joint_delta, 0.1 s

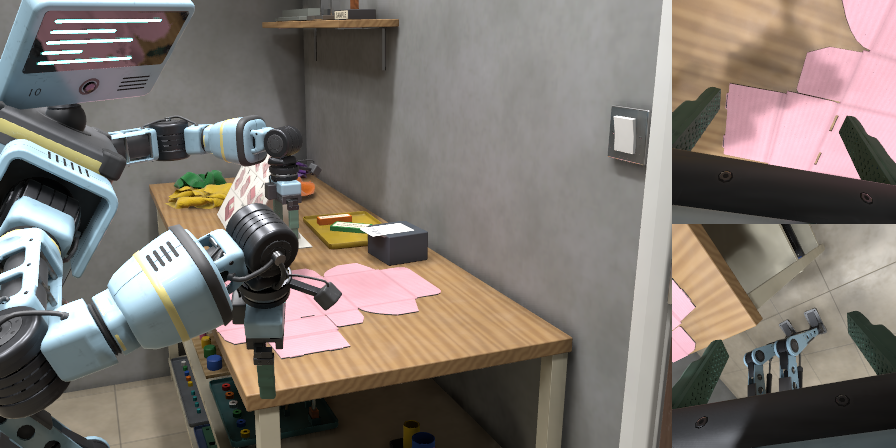R joints -2 71 52 110 101 -102 32, 354 -502 126, 12 36 -93, -33 -87 -37, 110. L joints 122 32 -89 81 91 -92 48, 595 195 103, 0 0 -100, 0 -100 0, 110. Torso joints 363. Base. Camera 111 -1404 572, 34 90 -27, 93 -36 -2

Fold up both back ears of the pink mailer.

R586474408488496514507500 B500500500
